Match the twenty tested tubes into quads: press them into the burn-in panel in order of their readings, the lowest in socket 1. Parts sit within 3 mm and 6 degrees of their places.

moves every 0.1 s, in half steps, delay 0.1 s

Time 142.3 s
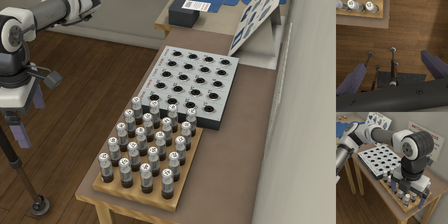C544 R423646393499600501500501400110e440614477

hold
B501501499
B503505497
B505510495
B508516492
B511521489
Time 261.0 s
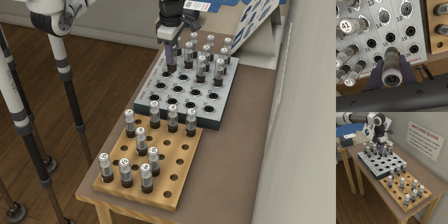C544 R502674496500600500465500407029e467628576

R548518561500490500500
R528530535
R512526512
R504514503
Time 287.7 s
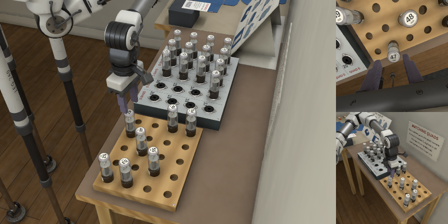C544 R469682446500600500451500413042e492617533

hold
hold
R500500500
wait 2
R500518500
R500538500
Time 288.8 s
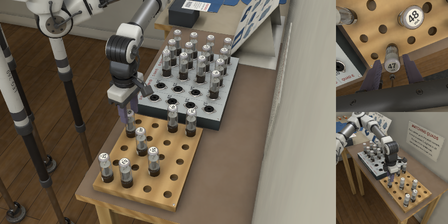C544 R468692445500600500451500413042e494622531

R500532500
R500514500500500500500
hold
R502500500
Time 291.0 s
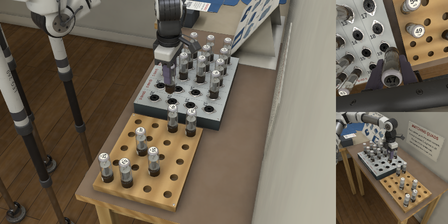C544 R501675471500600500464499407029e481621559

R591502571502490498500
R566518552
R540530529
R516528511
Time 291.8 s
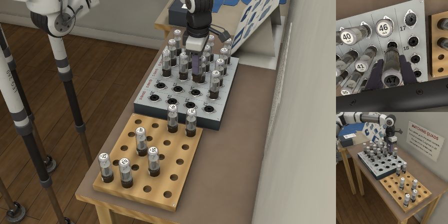C544 R520679486500600500470500405029e477625565

hold
R498498500
hold
hold
hold
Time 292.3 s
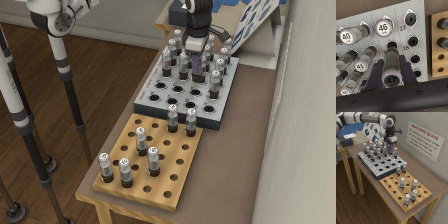C544 R520679486500600500470500405029e477625565

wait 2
R500518500
R500538500
R500550500
R502546500
R500534500
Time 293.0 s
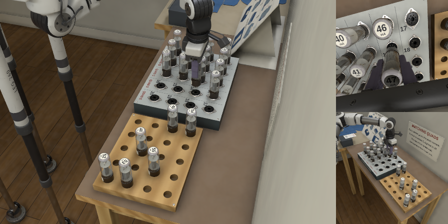C544 R520685486500600500470500405029e477628566

R500522500
R500514500
R500512500
R500508500
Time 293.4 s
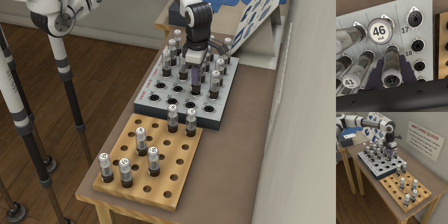C544 R520691486500600500470500405029e478631566

hold
hold
R500512502
R500522502
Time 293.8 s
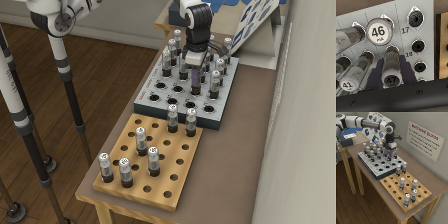C544 R520692486500600500470500405029e478631566

R500524500
R500522500
R500524500
R500522500
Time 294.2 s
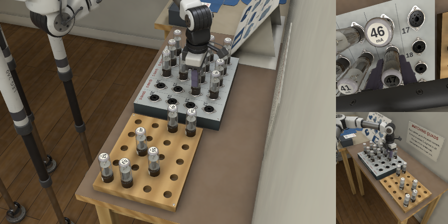C544 R520693486500600500470500405029e478632566

R500510500
R500498500
R500496500
R500494500
hold
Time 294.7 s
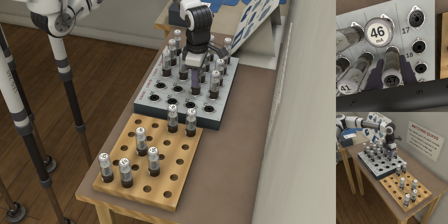C544 R520693486500600500470500405029e478632566

hold
R500498500500500500513
R500500500
hold
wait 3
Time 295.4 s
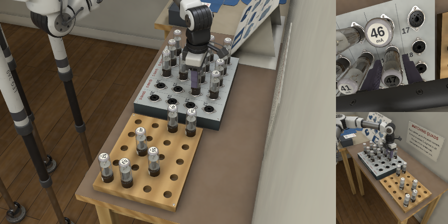C544 R520693486500600500470500405042e478632566

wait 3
R500482500
R500458500
R500428500500498500500
R498408498500496500500
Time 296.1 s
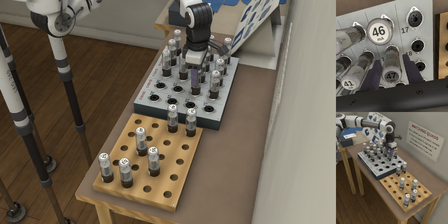C544 R520689486500600500470500405042e478630566

R489402484500494500500
R476410465500492500500
R458442440500490500500
R442476423500488500500
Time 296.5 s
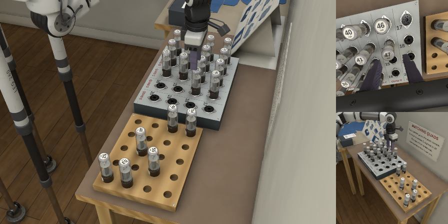C544 R518671483500600500474500404042e477621563

R434504413500486502500
R434514411498486502500
R434520411498486500500
R434520411500486500500e530482432
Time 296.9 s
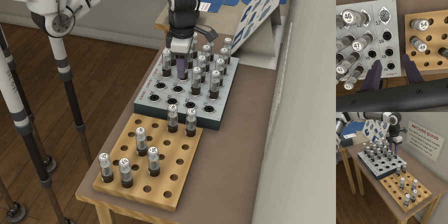C544 R506669467500600500482500402042e483616554

R434520411500486500500e529480426
R436520412498486502500e528488422
R436522414498486502500e528498420
R436522414498486502500e533524412
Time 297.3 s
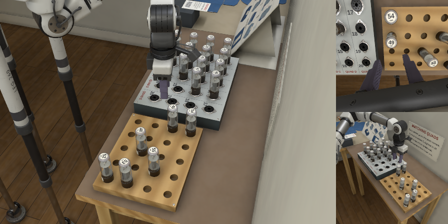C544 R493673449500600500492500400042e489613539

R435526416500488500500e532530408
R439530420500492500500
R456530440498494500500
R472530461498496500500
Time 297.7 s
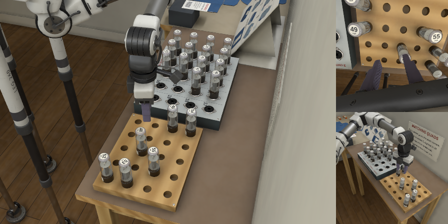C544 R481678432500600501501501400042e495617521

R489522484
R495512495
hold
hold
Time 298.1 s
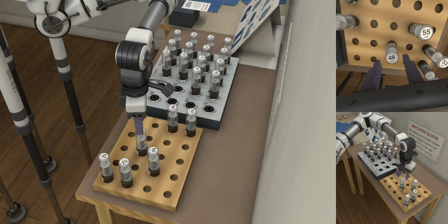C544 R477683427500600500502500400042e496618515

R502500500
hold
hold
R502518500
R502538500
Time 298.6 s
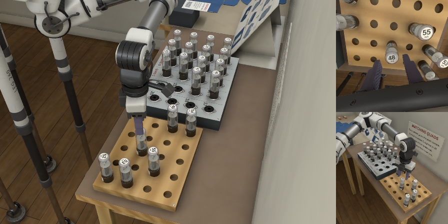C544 R478683427500600500502500400042e496618515

R502556500
R500562500
R500558502
R500548502500500500479
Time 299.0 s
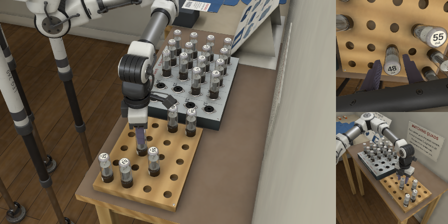C544 R478694427500600500502500400042e497623515

R500530500
R500516500
hold
hold
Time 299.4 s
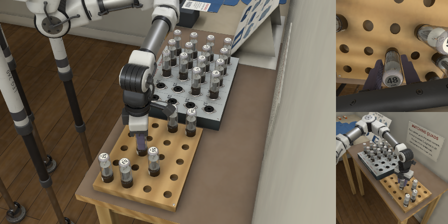C544 R478700427500600500502500400030e498626514

hold
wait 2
R500480500
R500456500
R503426507
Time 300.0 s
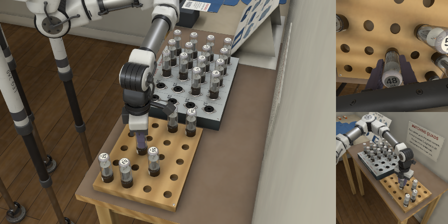C544 R478697427500600500502500400029e498626514

R507412517500502500500
R520420546500506500500
R532442575500510500500
R542464595502512500500
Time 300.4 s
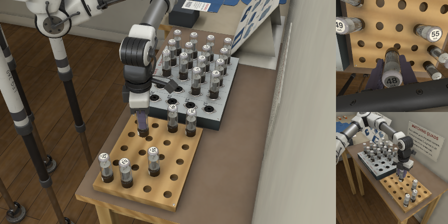C544 R480682433501600500500500400029e496618520

R546476599502514502500
R548484600502516500500
R547486602502518500500
R547486602502518500500
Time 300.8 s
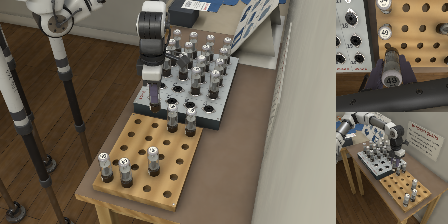C544 R489677453500600499489499401029e490619541

R545486601502518500500
R545488601502516500500
R547488602500516498500
R547496602500514500500
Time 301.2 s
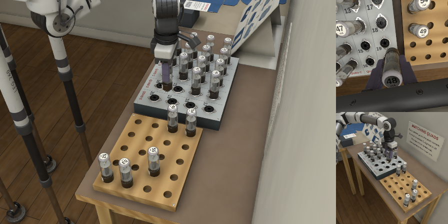C544 R498674474500600500477500403029e481622559

R544506595502512500500
R531520568502508500500
R518530538
R506526513
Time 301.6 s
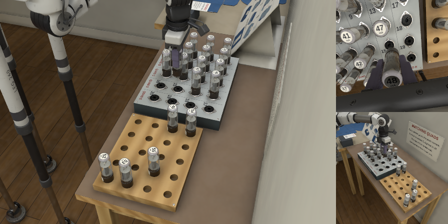C544 R505676490499600500470499405029e471627572

R502514502
hold
R500500500
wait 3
R502518500
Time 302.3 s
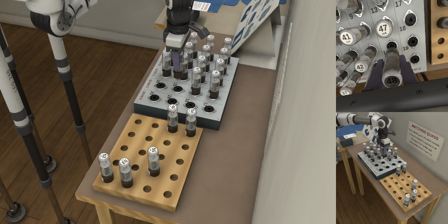C544 R506679491500600500470500405029e470629573

R502536500
R500548502
R500546502
R500536500
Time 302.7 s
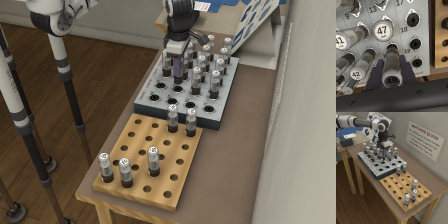C544 R506686491500600500470500405029e471632574

R500522500
R500514500
R500512500
R500510500
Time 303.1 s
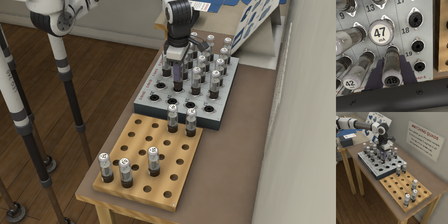C544 R506691491500600500470500405029e471634574

hold
hold
hold
R500510500
R500520500
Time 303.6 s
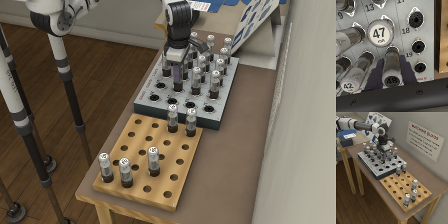C544 R506692491500600500470500405029e471635574

R500522500
R500522500
R500524500
R500522500
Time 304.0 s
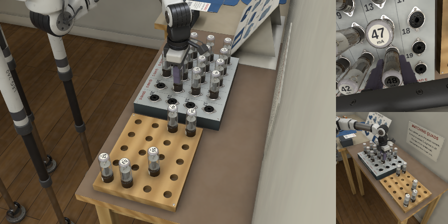C544 R506693491500600500470500405029e471636574

R500510500
R500498500
R500494500
hold
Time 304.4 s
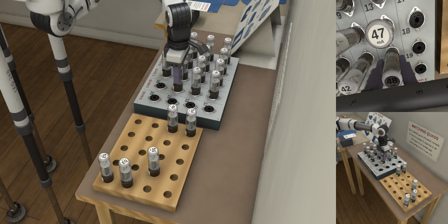C544 R506693491500600500470500405029e471635574

hold
R500498500500500500513
R500500500
hold
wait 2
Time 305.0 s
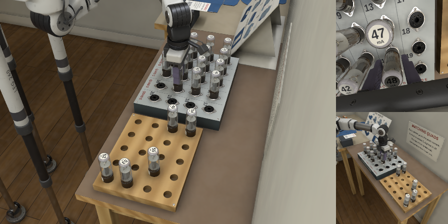C544 R506693491500600500470500405043e471635574

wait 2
R500480500
R500454500
R500422500
R499402496
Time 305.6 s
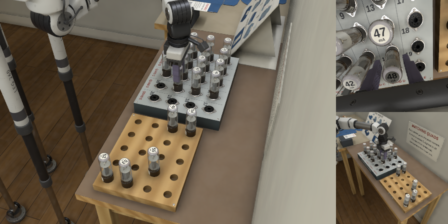C544 R506689491500600500470500405042e471633574

R498398477500502500500
R494414452
R487456421
R485496400500502500500
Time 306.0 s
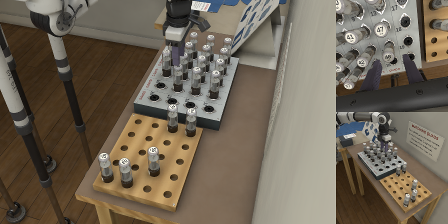C544 R505670487500600500469500405042e472624570

R483526389500504500500
R484538392
R484544394
R485546402498502500500
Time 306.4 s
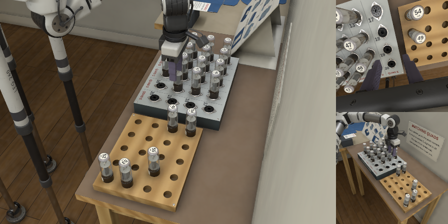C544 R503672466500600500468500405042e484621554

R487546425
R492540454
R498526479
R501512494
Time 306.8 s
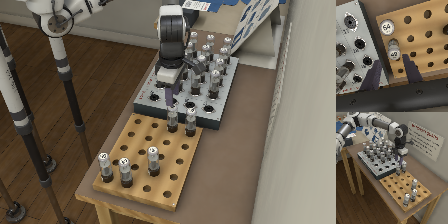C544 R500681451500600500467500406042e492624540

R500504500
hold
hold
hold
R500518500
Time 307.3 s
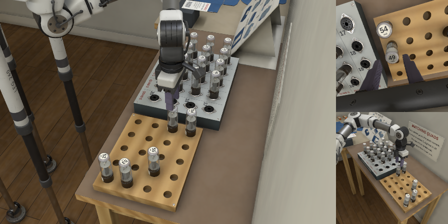C544 R500683450500600500467500406042e492625540

R500538500
R500558500
R500562500
R500560500500502500500
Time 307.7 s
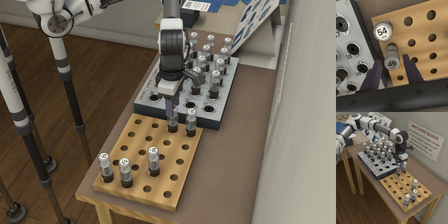C544 R500691450500600500467500406042e493628540

R500550500500502500479
R500532500
R500514500
hold
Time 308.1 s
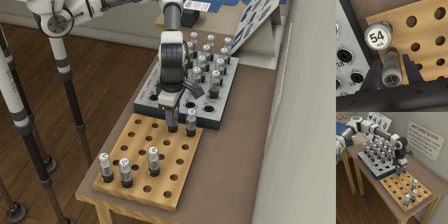C544 R500700450500600500466500406042e494633540

hold
hold
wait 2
R500480500
R500456502
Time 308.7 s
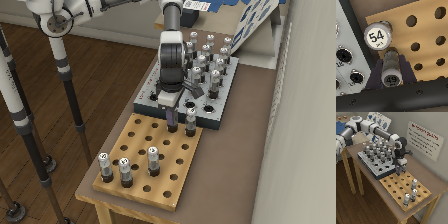C544 R500700450500600500466500406029e494633540

R499426508
R497412518
R490418547500498500500
R484436578
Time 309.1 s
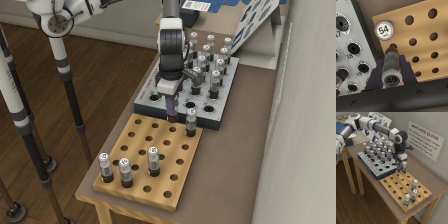C544 R500687452500600500466500406029e492627542

R481456600502496500500
R482468606
R479478608502498502500
R479482610500498502500
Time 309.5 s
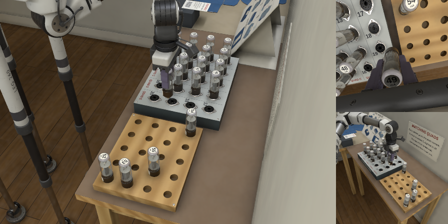C544 R496677469501600500468500405029e482623558

R479490610
R480498602502496500500
R485516575
R492528543
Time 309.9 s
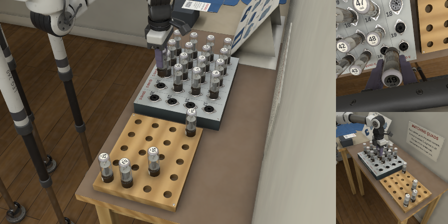C544 R492674490501600499470500405029e466625576

R497528516
R501514504
hold
hold
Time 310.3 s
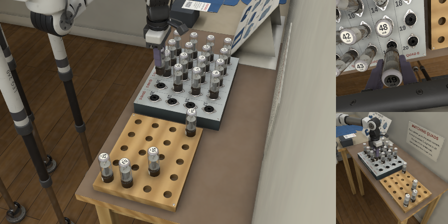C544 R491679496500600500470500404029e461628581

R500500500
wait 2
R500518500
R500538500
R500548500
R500546500
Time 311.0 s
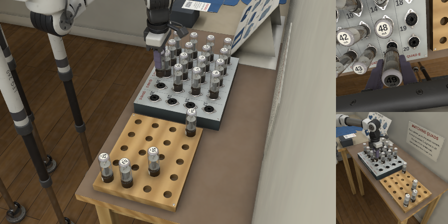C544 R491682496500600500470500404029e461630581

R500534500
R500522500
R500514500
R500514500
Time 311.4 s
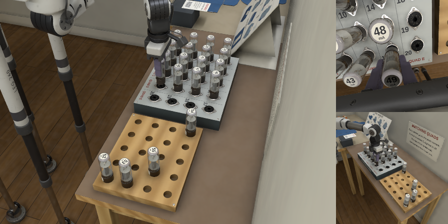C544 R491690496500600500470500404029e462633581

R500510500
hold
hold
hold
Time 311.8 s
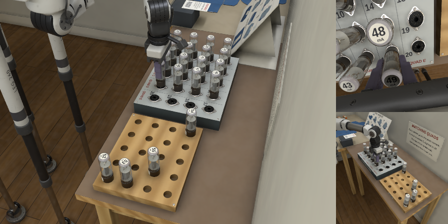C544 R491692496500600500470500404029e462634581

R500510500
R500520500
R500522500
R500522500
R500524500
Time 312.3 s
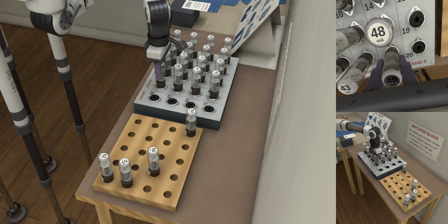C544 R491693496500600500471500404030e462635581

R500522500
R500510500
R500498500
R500496500
hold
